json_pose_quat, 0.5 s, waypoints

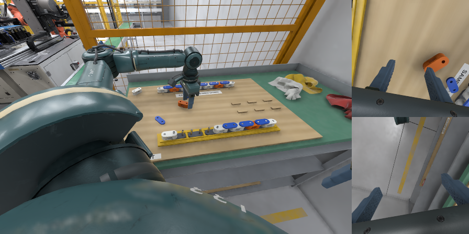R 394 -134 178, 0 0 -100, 0 100 0, 110. L 438 399 94, 4 6 -100, 38 92 7, 56. Base. Head 50 44. Camera 82 63 463, 46 55 -69, 77 -64 0
{"right": {"position": [0.394, -0.134, 0.178], "rotation": [0.001, -0.001, -1.000, 0.000], "gripper": 0.110}, "left": {"position": [0.438, 0.399, 0.094], "rotation": [0.014, 0.196, 0.980, 0.032], "gripper": 0.056}, "base": [0.000, 0.000, 0.000], "head": [0.874, 0.768]}

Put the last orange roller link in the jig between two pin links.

{"right": {"position": [0.394, -0.134, 0.177]}, "left": {"position": [0.471, 0.460, 0.081], "rotation": [0.001, 0.502, 0.865, 0.006]}}
